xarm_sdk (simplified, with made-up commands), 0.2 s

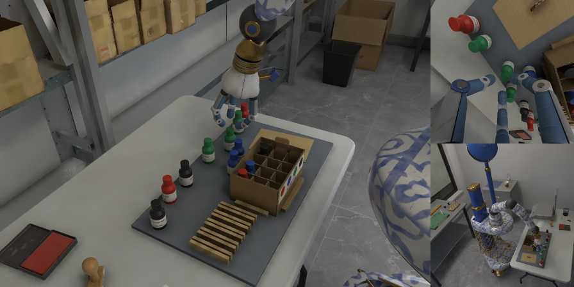R 591 0 666, 24 5 -97, -65 75 -12, 29, tips 0 -23 146, 20 12 147, -19 12 147. Base. Camera 90 579 1147, 56 -59 -59, -73 -68 -3
arm.set_servo_cartesian([590.5, 0.4, 666.1, -172.9, 12.3, -137.4])
arm.set_gripper_position(176)
arm.move_thumb(0.0, -22.6, 146.4)
arm.move_index(19.8, 11.7, 146.7)
arm.move_middle(-19.4, 11.7, 146.5)
base.move(0.0, 0.0, 0.0)

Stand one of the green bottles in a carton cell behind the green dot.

arm.set_servo_cartesian([590.1, 0.9, 662.5, -172.8, 12.3, -137.4])
arm.move_thumb(0.0, -23.3, 146.4)
arm.move_index(20.2, 11.8, 147.0)
arm.move_middle(-20.0, 11.8, 146.5)
base.move(-0.1, 0.0, 0.0)
